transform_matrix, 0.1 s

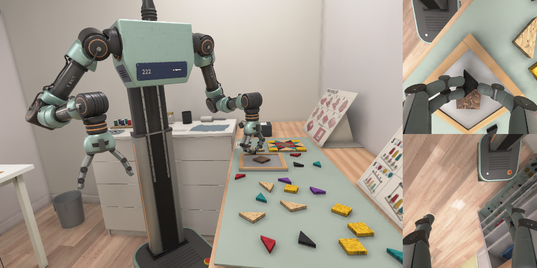R 285 -317 112, 0 0 -100, 0 100 0, 126, tips 0 -75 146, 12 74 147, -12 74 147. L 320 307 47, 1 0 -100, 4 100 0, 20, tips 0 21 130, 12 -16 131, -12 -16 131. Base. Camera 1026 -420 390, -82 53 -24, 56 83 -8
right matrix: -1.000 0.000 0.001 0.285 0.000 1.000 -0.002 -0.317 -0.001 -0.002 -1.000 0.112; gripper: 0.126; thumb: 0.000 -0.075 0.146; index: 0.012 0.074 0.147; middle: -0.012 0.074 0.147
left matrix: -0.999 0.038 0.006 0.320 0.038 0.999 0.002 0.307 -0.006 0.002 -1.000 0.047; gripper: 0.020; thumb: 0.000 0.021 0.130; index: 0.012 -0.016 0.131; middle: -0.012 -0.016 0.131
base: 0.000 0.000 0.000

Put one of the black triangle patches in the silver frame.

right matrix: -1.000 0.000 0.001 0.285 0.000 1.000 -0.001 -0.317 -0.001 -0.001 -1.000 0.112
left matrix: -1.000 0.029 0.005 0.316 0.029 1.000 0.002 0.292 -0.005 0.002 -1.000 0.044; gripper: 0.005; thumb: 0.000 0.015 0.127; index: 0.012 -0.011 0.129; middle: -0.012 -0.012 0.129
